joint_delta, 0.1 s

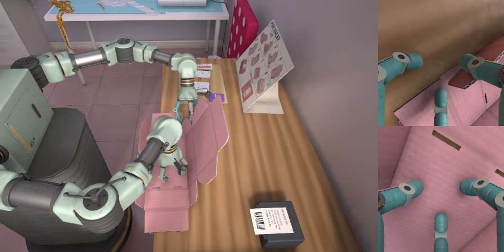R joints 90 20 -91 83 -125 108 30, 547 -77 808, 0 0 -100, -100 3 0, 50, tips 0 -33 147, 29 17 147, -28 16 147. L joints 87 33 -91 59 -87 88 -84, 629 174 818, 1 -52 -85, 18 -84 51, 50, tips 0 33 146, 29 -16 146, -29 -17 146. Torso joints 227. Base. Camera 581 -545 1586, 5 66 -75, 100 -6 1

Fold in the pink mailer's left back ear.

R483502498500493484506501t500498501i497498501m496500502 L480558541620524448597501t500500500i500500500m500500500 B500500500
